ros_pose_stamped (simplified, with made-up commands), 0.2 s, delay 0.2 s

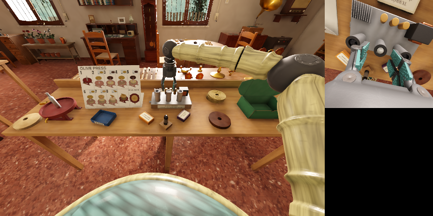R 728 231 165, 0 0 -100, 37 -93 0, 60. Camera 127 31 562, 68 28 -68, 38 -93 0
pose: {position: {x: 0.7285, y: 0.2308, z: 0.1655}, orientation: {x: -0.982, y: -0.190, z: 0.001, w: 0.001}}
gripper: {position: 0.0598}

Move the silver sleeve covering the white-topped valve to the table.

pose: {position: {x: 0.7335, y: 0.2286, z: 0.1387}, orientation: {x: -0.982, y: -0.189, z: 0.000, w: 0.001}}
